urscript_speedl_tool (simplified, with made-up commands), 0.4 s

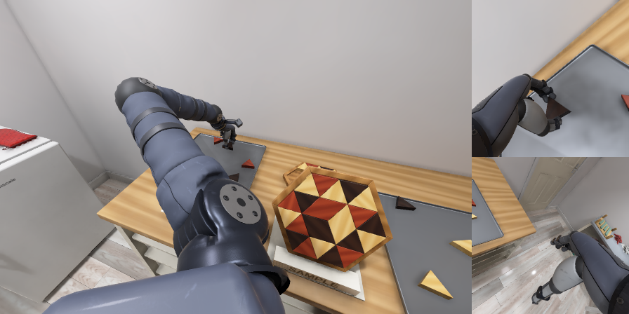R 577 184 -202, 0 100 0, 98 0 18, 96, tips 15 -12 123, 21 106 124, 4 106 125, -13 107 122, -28 104 102. L -32 474 728, 0 100 0, -40 0 -92, 37, tips 15 -21 124, 24 -72 125, 6 -73 125, -10 -41 63, -21 -39 57. Base. Head 80 37. Camera 525, 0 61 80, 100 0 0

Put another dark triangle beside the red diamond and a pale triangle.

right: speedl(in_tool([0.000, 0.000, 0.000, 0.00, 0.00, 0.00]), a=5)
right: rq_move(0)
right: set_thumb([0.000, 0.000, 0.000])
right: set_index([0.000, 0.000, 0.000])
right: set_middle([0.000, 0.000, 0.000])
right: set_ring([0.000, 0.000, 0.000])
right: set_little([0.000, 0.000, 0.000])
left: speedl(in_tool([0.232, 0.021, -0.058, 0.01, 0.00, 0.65]), a=5)
left: rq_move(200)
left: set_thumb([0.000, -0.001, 0.002])
left: set_index([0.000, 0.004, -0.001])
left: set_middle([0.000, 0.006, -0.001])
left: set_ring([0.000, 0.000, -0.009])
left: set_little([-0.001, -0.002, -0.008])
set_base([0.000, 0.000, 0.000])
set_head([0.00, 0.00])
